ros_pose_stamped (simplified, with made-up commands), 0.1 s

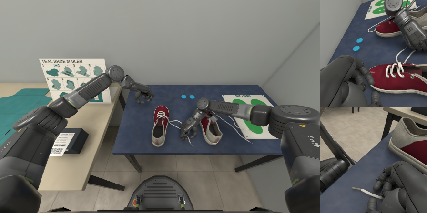R 367 -170 -4, -42 -11 -90, -24 97 0, 6, tips 17 32 106, 18 62 107, 6 44 74, -10 40 66, -21 39 60. L 515 79 154, -24 -13 -96, -47 88 0, 5, tips 18 -32 107, 18 -62 108, 6 -43 74, -10 -40 66, -21 -39 60. Base. Head 0 46. Camera 101 0 602, 66 0 -76, 0 -100 0
right_pose: {position: {x: 0.3666, y: -0.1695, z: -0.0037}, orientation: {x: 0.119, y: -0.967, z: 0.029, w: 0.222}}
right_gripper: {position: 0.0060}
right_thumb: {thumb_x: 0.0175, thumb_y: 0.0320, thumb_z: 0.1061}
right_index: {index_x: 0.0179, index_y: 0.0622, index_z: 0.1075}
right_middle: {middle_x: 0.0062, middle_y: 0.0438, middle_z: 0.0736}
right_ring: {ring_x: -0.0098, ring_y: 0.0399, ring_z: 0.0660}
right_little: {little_x: -0.0212, little_y: 0.0388, little_z: 0.0596}
left_pose: {position: {x: 0.5146, y: 0.0791, z: 0.1537}, orientation: {x: 0.238, y: -0.961, z: 0.034, w: 0.134}}
left_gripper: {position: 0.0053}
left_thumb: {thumb_x: 0.0178, thumb_y: -0.0321, thumb_z: 0.1066}
left_index: {index_x: 0.0180, index_y: -0.0617, index_z: 0.1076}
left_middle: {middle_x: 0.0062, middle_y: -0.0432, middle_z: 0.0744}
left_ring: {ring_x: -0.0098, ring_y: -0.0402, ring_z: 0.0657}
left_little: {little_x: -0.0212, little_y: -0.0393, little_z: 0.0598}
base: {forward: 0.0000, left: 0.0000, turn_left: 0.000}
head: {pan: -0.001, tilt: 0.800}

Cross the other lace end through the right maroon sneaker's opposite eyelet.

right_pose: {position: {x: 0.3667, y: -0.1697, z: -0.0039}, orientation: {x: 0.119, y: -0.967, z: 0.029, w: 0.222}}
right_gripper: {position: 0.0005}
right_thumb: {thumb_x: 0.0175, thumb_y: 0.0370, thumb_z: 0.1061}
right_index: {index_x: 0.0179, index_y: 0.0572, index_z: 0.1075}
right_middle: {middle_x: 0.0061, middle_y: 0.0442, middle_z: 0.0735}
right_ring: {ring_x: -0.0099, ring_y: 0.0405, ring_z: 0.0652}
right_little: {little_x: -0.0209, little_y: 0.0388, little_z: 0.0596}
left_pose: {position: {x: 0.5148, y: 0.0790, z: 0.1536}, orientation: {x: 0.238, y: -0.961, z: 0.034, w: 0.134}}
left_gripper: {position: 0.0050}
left_thumb: {thumb_x: 0.0179, thumb_y: -0.0322, thumb_z: 0.1066}
left_index: {index_x: 0.0185, index_y: -0.0620, index_z: 0.1075}
left_middle: {middle_x: 0.0062, middle_y: -0.0435, middle_z: 0.0739}
left_ring: {ring_x: -0.0098, ring_y: -0.0403, ring_z: 0.0651}
left_little: {little_x: -0.0210, little_y: -0.0393, little_z: 0.0599}
base: {forward: -0.0001, left: 0.0001, turn_left: 0.000}
